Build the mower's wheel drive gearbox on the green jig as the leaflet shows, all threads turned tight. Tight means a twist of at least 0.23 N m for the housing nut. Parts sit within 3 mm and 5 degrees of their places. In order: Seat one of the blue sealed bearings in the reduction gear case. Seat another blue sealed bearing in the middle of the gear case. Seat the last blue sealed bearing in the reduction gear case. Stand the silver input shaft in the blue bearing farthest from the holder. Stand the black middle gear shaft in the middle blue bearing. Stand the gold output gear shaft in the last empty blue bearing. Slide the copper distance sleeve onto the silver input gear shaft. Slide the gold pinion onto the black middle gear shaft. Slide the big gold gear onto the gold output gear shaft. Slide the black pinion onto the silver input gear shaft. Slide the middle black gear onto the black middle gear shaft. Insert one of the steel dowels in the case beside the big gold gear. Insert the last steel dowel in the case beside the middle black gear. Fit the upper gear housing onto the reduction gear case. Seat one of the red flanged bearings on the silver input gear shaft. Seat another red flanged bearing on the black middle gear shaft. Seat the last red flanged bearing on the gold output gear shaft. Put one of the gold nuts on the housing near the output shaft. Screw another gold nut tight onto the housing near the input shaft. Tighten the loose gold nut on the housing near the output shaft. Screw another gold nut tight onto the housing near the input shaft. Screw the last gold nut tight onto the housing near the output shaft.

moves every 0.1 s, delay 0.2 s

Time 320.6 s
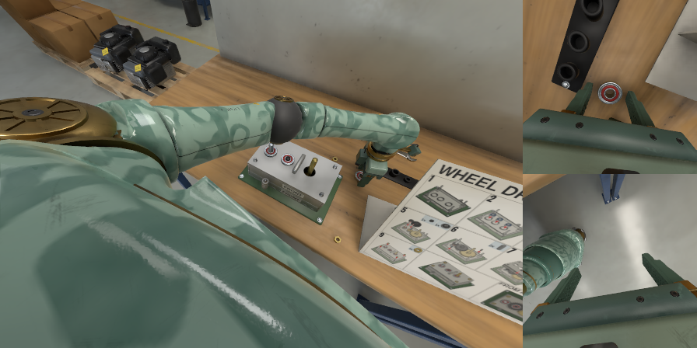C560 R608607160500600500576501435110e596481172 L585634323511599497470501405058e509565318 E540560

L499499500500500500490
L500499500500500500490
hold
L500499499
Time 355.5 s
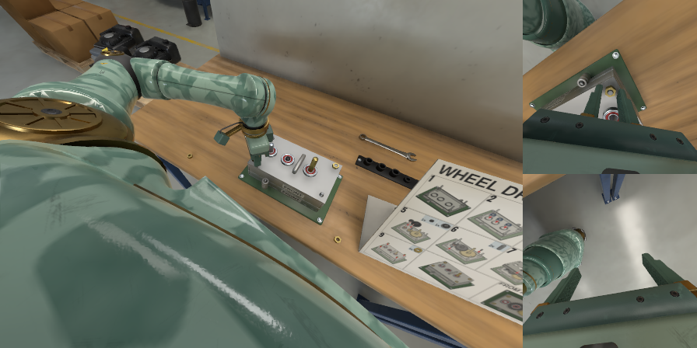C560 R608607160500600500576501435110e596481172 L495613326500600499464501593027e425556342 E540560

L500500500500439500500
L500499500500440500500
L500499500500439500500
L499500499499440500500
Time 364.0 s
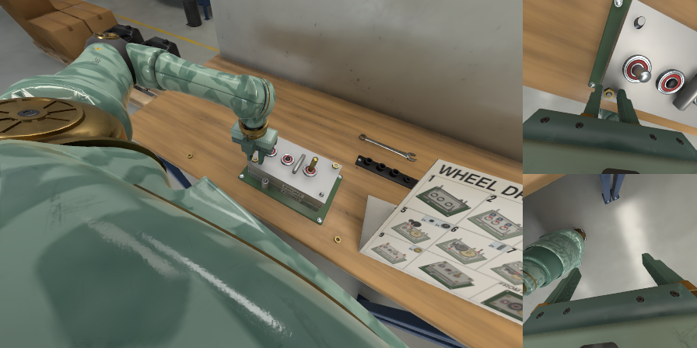C560 R608607160500600500576501435110e596481172 L494613326500600500595500468027e425549344 E540560

hold
L500499500500500500473
hold
hold
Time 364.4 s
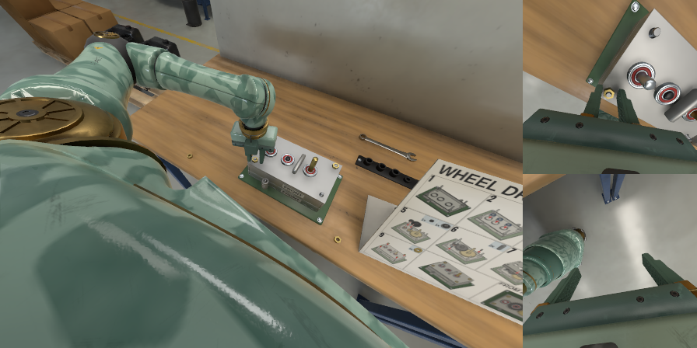C560 R608607160500600500576501435110e596481172 L494613326500600500598500480027e425549344 E540560

hold
L501500499500505500500
L501500499500525500500
L501500499500546500500
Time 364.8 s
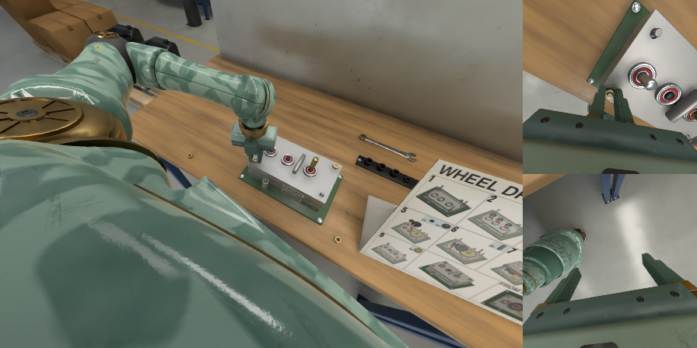C560 R608607160500600500576501435110e596481172 L494613326500600500598500480016e425549344 E540560

L501500499500558500500
L501500499500561500500
L501500500500561500500
L501500500500561500500
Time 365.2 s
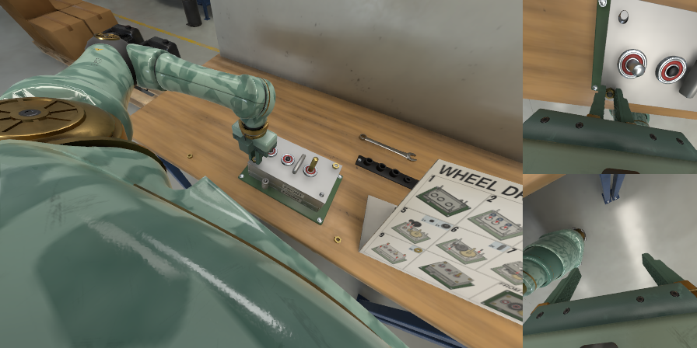C560 R608607160500600500576501435110e596481172 L494613326500600500574500433016e425550344 E540560

L501500500500561500500
L501500500500562500500
L501500500500562500500
L501500501500561500500
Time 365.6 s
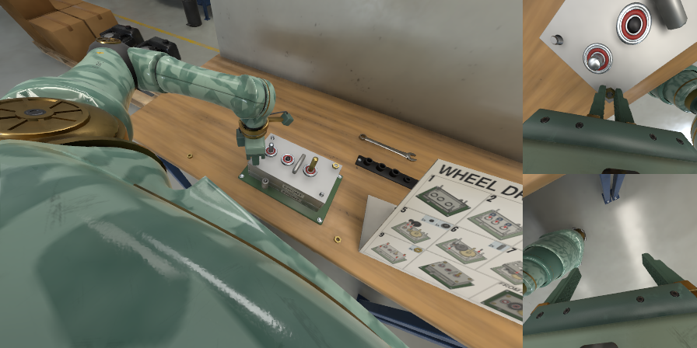C560 R608607160500600500576501435110e596481172 L494613326500600500497500400016e425552344 E540560

L501500501500560500500
L501500501500561499500
L501500501500561499500
L501500501500561499500
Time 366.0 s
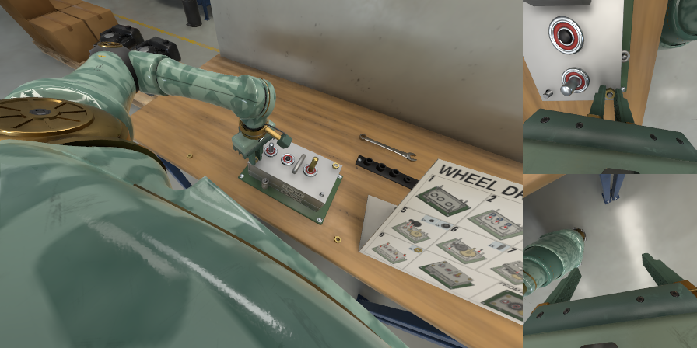C560 R608607160500600500576501435110e596481172 L494613326500600500415500447016e425554343 E540560

L502500501500562499500
L502500502500561499500
L502500502500561499500
L502500501500557499500
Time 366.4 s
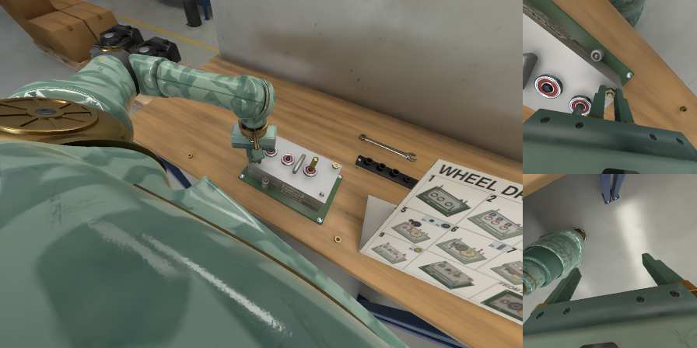C560 R608607160500600500576501435110e596481172 L494613326500600499402500520016e425555343 E540560

L502500501501538499500
hold
hold
hold
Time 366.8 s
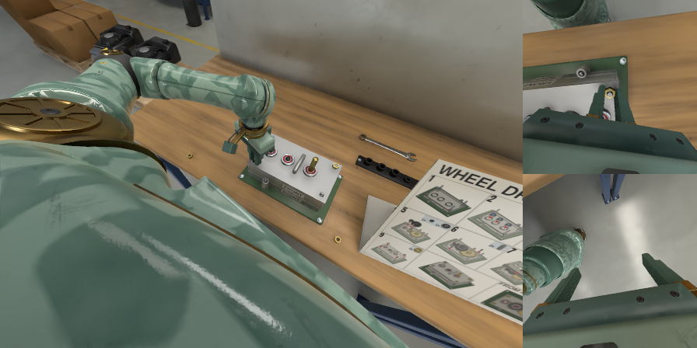C560 R608607160500600500576501435110e596481172 L494613326500600499440500580018e424556342 E540560

L502500500500502500510
hold
hold
hold
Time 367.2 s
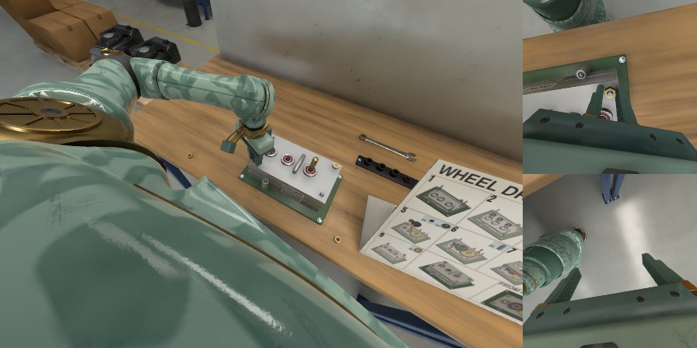C560 R608607160500600500576501435110e596481172 L494613326500600499442500582027e425556342 E540560

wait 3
L499500500
hold
hold
L499500500
hold
hold
L499493500
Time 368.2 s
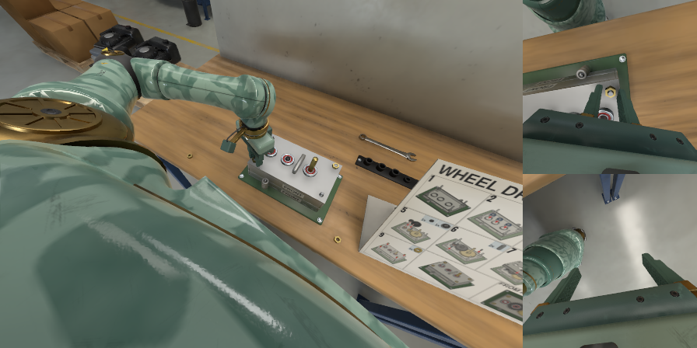C560 R608607160500600500576501435110e596481172 L494613326500600500443500582027e424556342 E540560

L500485500500498500500
L507476499500485500500
L515472498500470500500
L522473498500458500500
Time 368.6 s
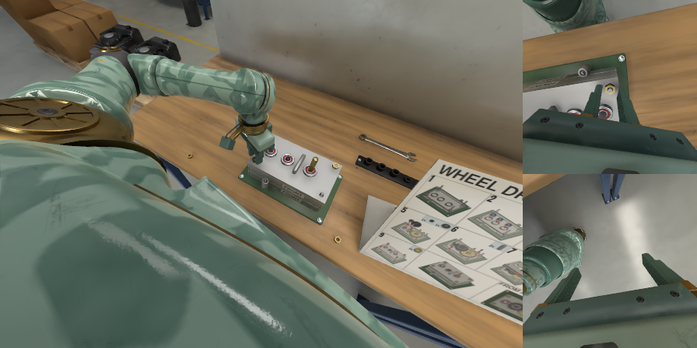C560 R608607160500600500576501435110e596481172 L495609326500600500441500581027e425555343 E540560

L527476497500451500504
L528480496500448500500
L527482497500448500500
L526484497500448500500
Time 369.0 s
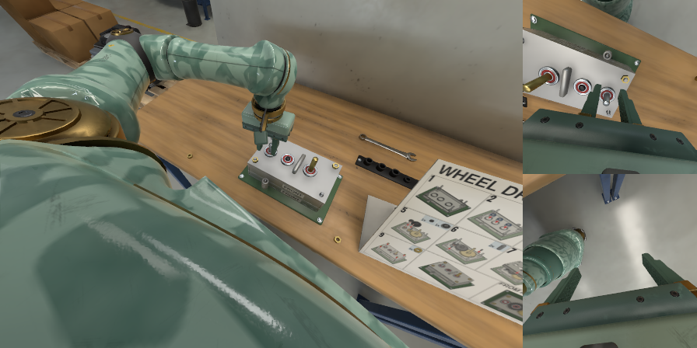C560 R608607160500600500576501435110e596481172 L506598325500600500402500522031e438547348 E540560

L525485497500447500500
L525487497500447500500
L525489497500447500500
L526491497500447499500
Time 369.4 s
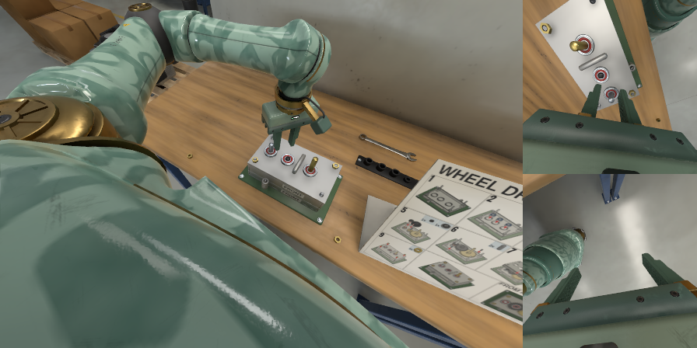C560 R608607160500600500576501435110e596481172 L515592324500600500410500457031e447541350 E540560

L527494497500448499500
L527497497500448499500
L527499496500448500500
L527501496500447500500
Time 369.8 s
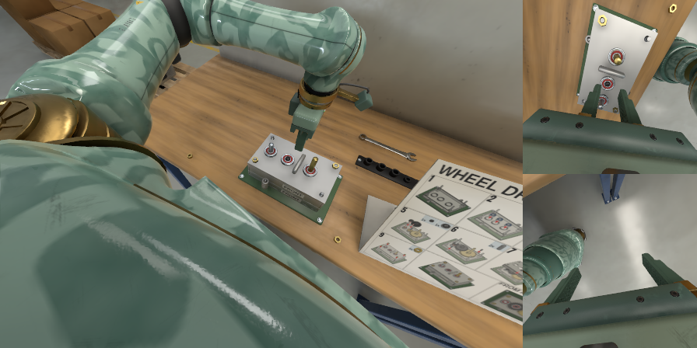C560 R608607160500600500576501435110e596481172 L526589323500600500463500407031e459533350 E540560

L527504496500447499500
L527507497501448499500
L528510497500448499500e529494491
L529513497500448499500e530499490
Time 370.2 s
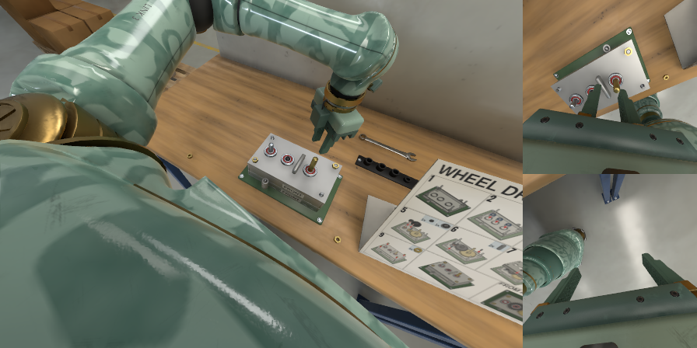C560 R608607160500600500576501435110e596481172 L538590321500600500538500407031e470526348 E540560

L528517497500448499500
L524521497501452500500
L520524497500458499500
L512520498500470499500
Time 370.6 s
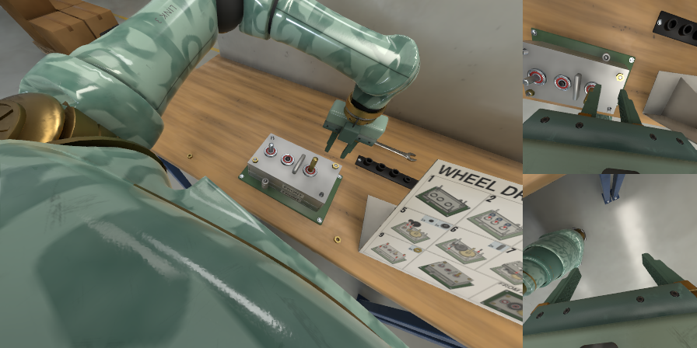C560 R608607160500600500576501435110e596481172 L550597320500600500591500458031e483525343 E540560

L504515499500481499500
L500508499500491499500
hold
hold
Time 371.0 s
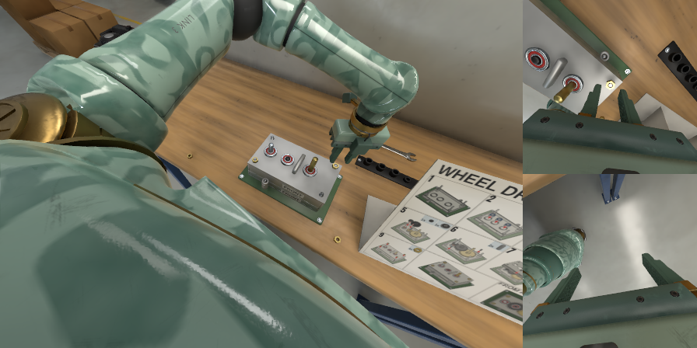C560 R608607160499600500576501435110e596481172 L554604320500600500600500496031e490526340 E540560

hold
L500503501
L501508501
L501513501500499500500
L501515501
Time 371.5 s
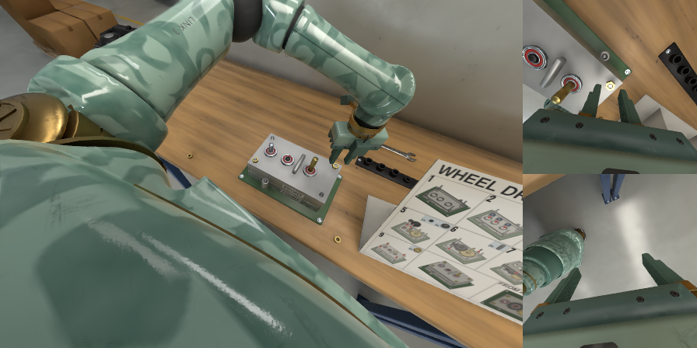C560 R608607160500600500576501435110e596481172 L555606320500600500600500497031e490527340 E540560

L500513500
L500509500
hold
hold
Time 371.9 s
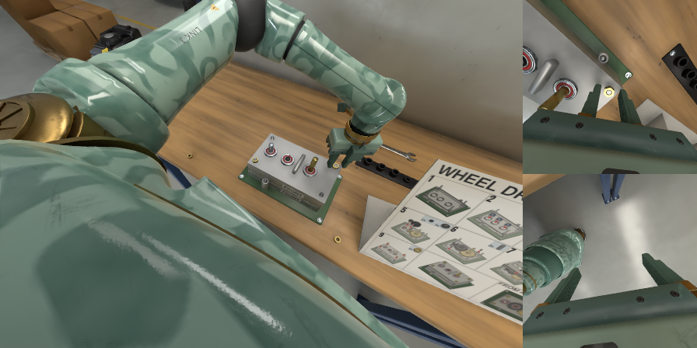C560 R608607160499600500576501435110e596481172 L555611320500600500600500498031e491531340 E540560

L500500500
hold
L499500499500500500468
hold
L500499500
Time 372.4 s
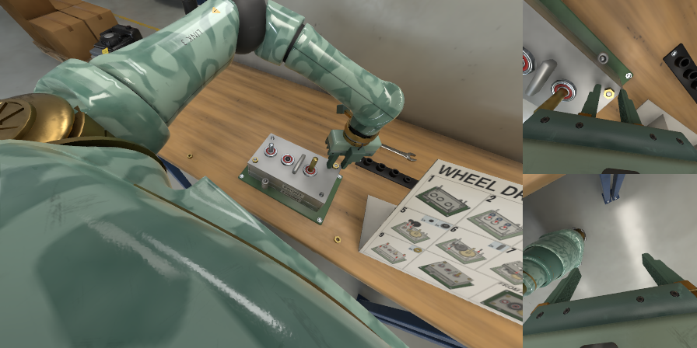C560 R608607160500600500576501435110e596481172 L555612320500600500600500497031e491532340 E540560

hold
L501499500500504500500
L501499500500523500500
L501499500500543500500
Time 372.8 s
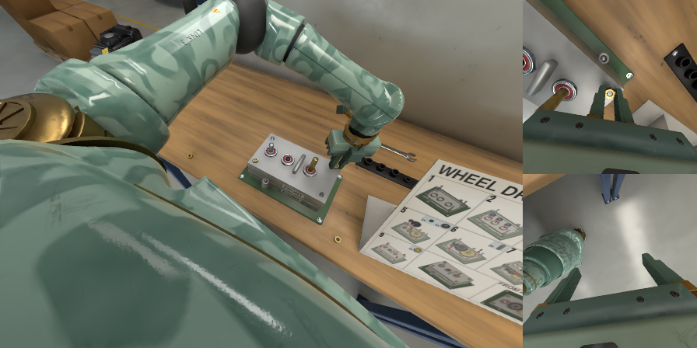C560 R608607160500600500576501435110e596481172 L555612320500600500600500497016e491532340 E540560

L501499500499555500500
L501499500499557500500
L501499500500558500500
L501499500500558500500
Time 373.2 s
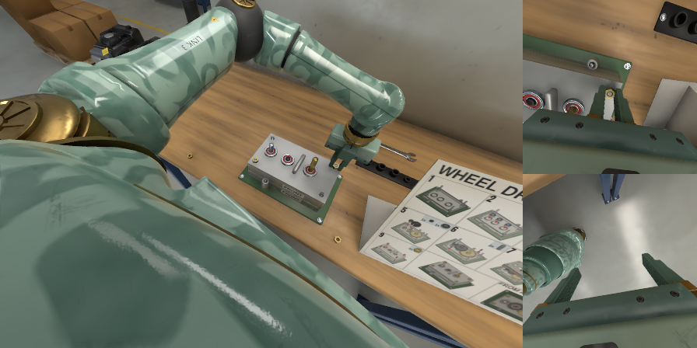C560 R608607160500600500576501435110e596481172 L555612320500600500580500440016e490535341 E540560

L501499500499557500500
L501499500499558500500
L501499501500558499500
L501499501500557499500
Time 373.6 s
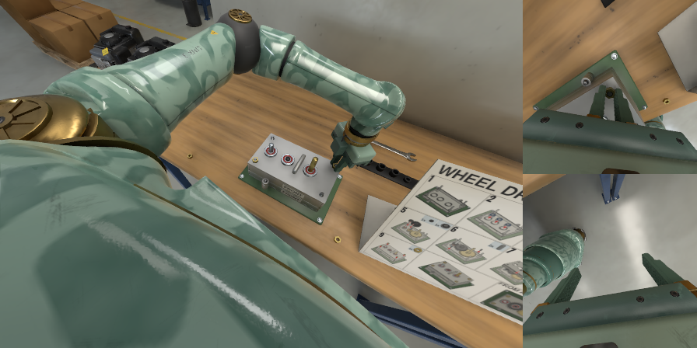C560 R608607160500600500576501435110e596481172 L555612320499600500511500401016e489541341 E540560

L501499501500557499500
L501499501500558500500
L501498501500558500500
L502498501500557499500
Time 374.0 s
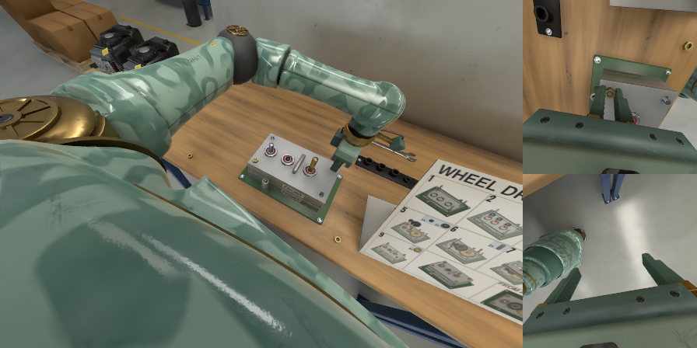C560 R608607160500600500576501435110e596481172 L555612320500600500435500424016e487546341 E540560

L502498501500557499500
L502498501500557500500
L502498501500558500500
L502498501499558499500
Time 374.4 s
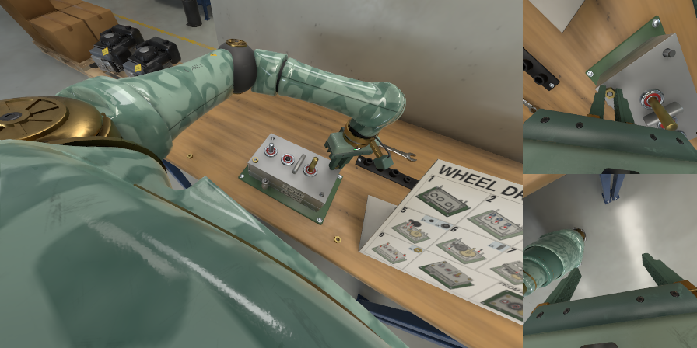C560 R608607160500600500576501435110e596481172 L555613320500600500400500506016e487552341 E540560

L502498501500558499500
L502498501500557499500
L502498501500557499500
L503498501500558499500
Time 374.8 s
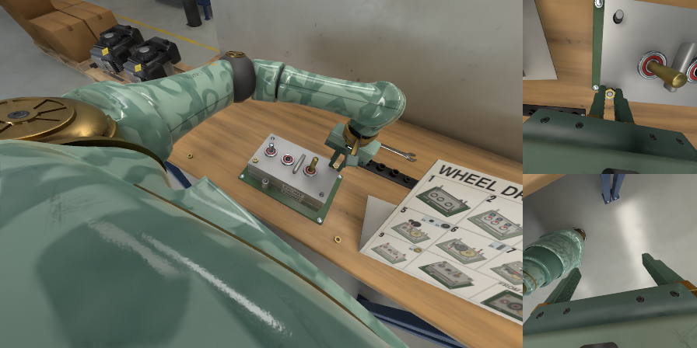C560 R608607160500600500576501435110e596481172 L554613320499600500429500570016e486556340 E540560

L503498501500558499500
L503498501500558499500
L503498501500557499500
L503498501500553499500
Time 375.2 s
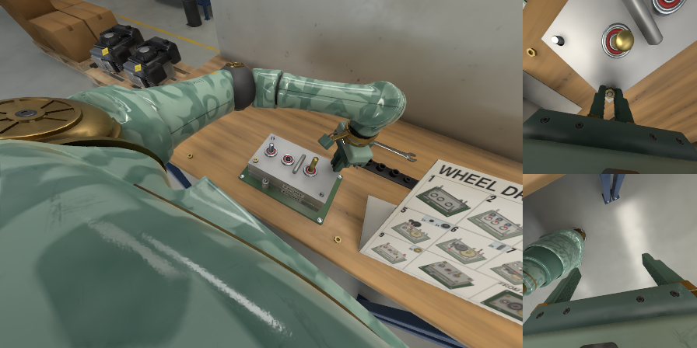C560 R608607160500600500576501435110e597481172 L554613320499600500503500600016e486560339 E540560

L503498501500535499500
hold
L503498501500503499500
hold
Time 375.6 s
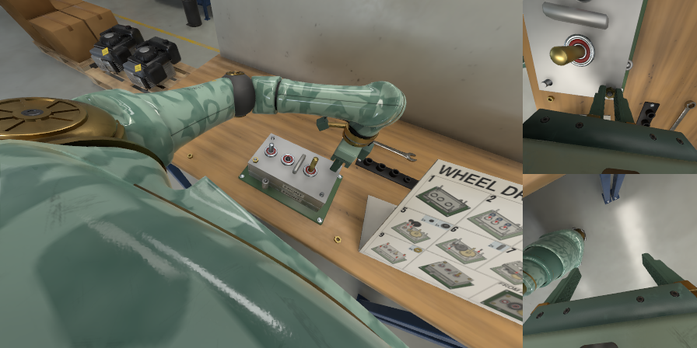C560 R608607160500600500576501435110e597481172 L554613320499600500560500580016e486564337 E540560

hold
L503498501500500499511
hold
L501499500499496500500
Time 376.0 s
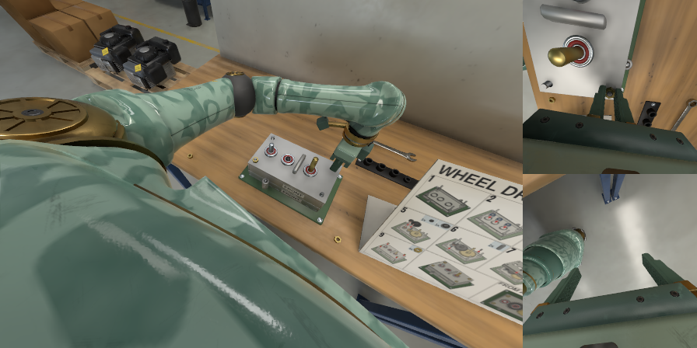C560 R608607160500600500576501435110e597481172 L555613320499600500560500580021e486564337 E540560

L499499499500476500500
L499500499500454500500e499495503
L499500500500442499500
L500500500500439500500
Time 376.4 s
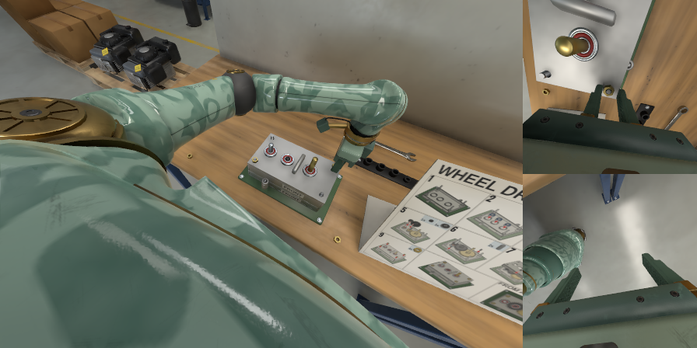C560 R608607160500600500576501435110e596481172 L555612320500600500541500591027e486563337 E540560

L500499500500439500500
L499499500500439500500
L499499500500440500500
L499500500500440500500
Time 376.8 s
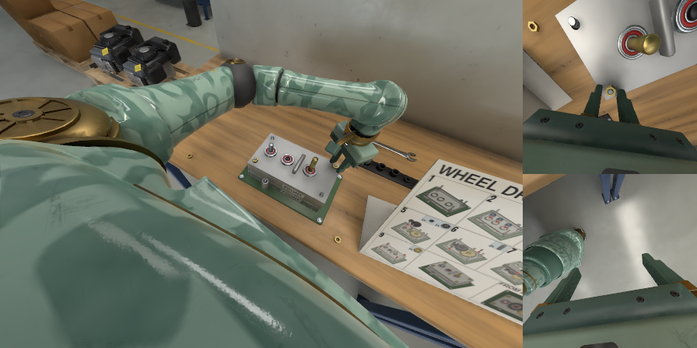C560 R608607160500600500576501435110e596481172 L555612320500600500457500590027e486559339 E540560

L500500500500439500500
L500499500500439500500
L500499499500440500500
L499500499500440500500
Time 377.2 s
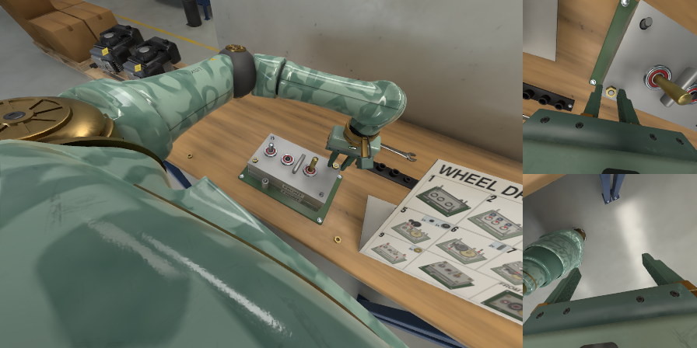C560 R608607160500600500576501435110e596481172 L555612320500600500403500524027e486553340 E540560

L499500500500439500500
L499499500500439500500e501491501
L500499500500439500500
L500500499500440500500
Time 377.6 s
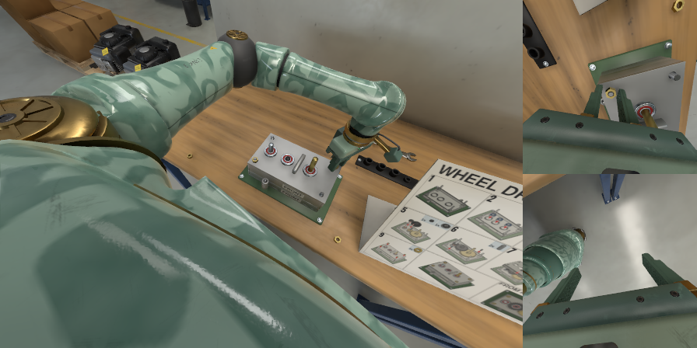C560 R608607160499600500576501435110e596481172 L555612320500600500419500442027e487548341 E540560

L500500500500440500500
L499499500500439500500
L499499500500439500500
L499499500500440500500
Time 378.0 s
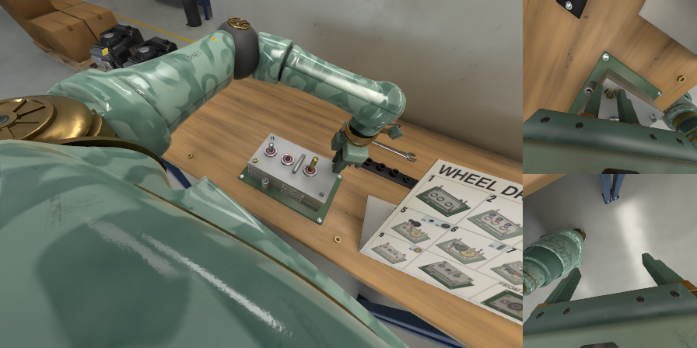C560 R608607160499600500576501435110e596481172 L555612320500600500492500400027e488544341 E540560

L500500500500440500500
L500500500500440500500
L499500500500439500500
L499499500500443500500
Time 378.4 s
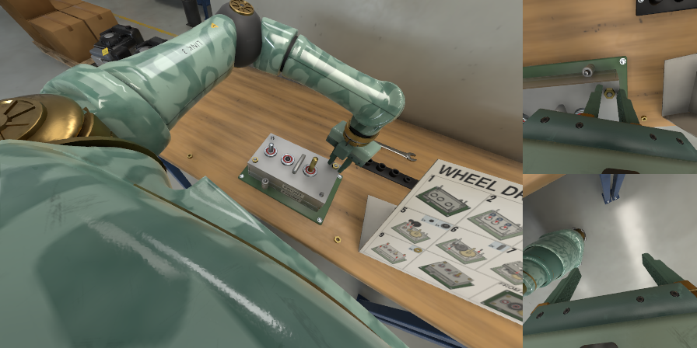C560 R608607160499600500576501435110e596481172 L555612320500600500571500430027e489538341 E540560

L499499499500463500500
hold
hold
hold
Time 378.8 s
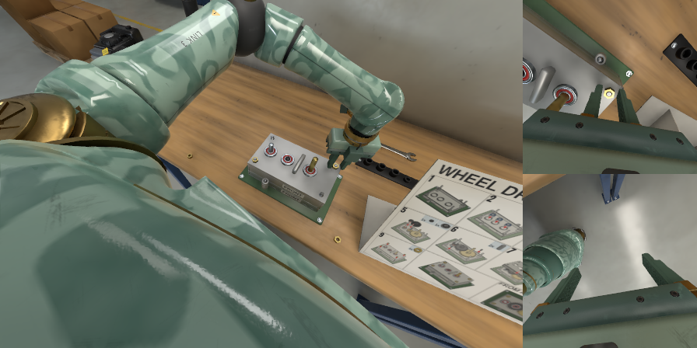C560 R608607160500600500576501435110e596481172 L555612320500600500599500488027e490533340 E540560

L500500500500500500473
hold
hold
hold
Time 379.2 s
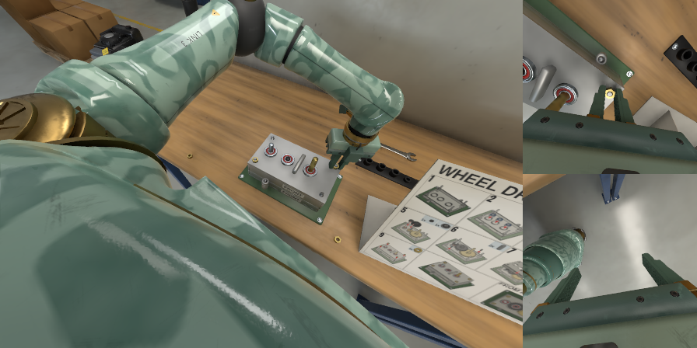C560 R608607160500600500576501435110e596481172 L555612320500600500599500488016e491532340 E540560

L501500500500513500500
L501500500500537500500
L501500500500554499500
L501499500500560500500
L501499500500561500500
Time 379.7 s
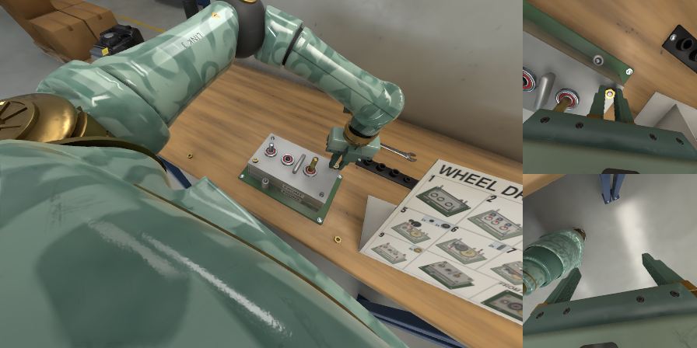C560 R608607160500600500576501435110e596481172 L555612320500600500594500466016e490534341 E540560

L501499500499561500500
L501499500499562500500
L501499500500562499500
L501499500500561499500
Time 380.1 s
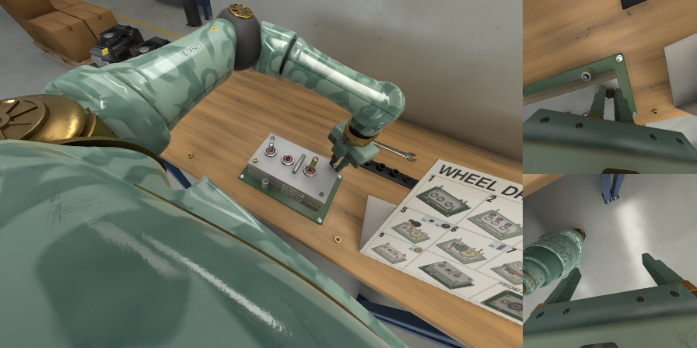C560 R608607160500600500576501435110e596481172 L555612320500600500536500407016e489540341 E540560

L501499501500561499500
L501499501500561500500
L501499501500562500500
L501499501500562500500
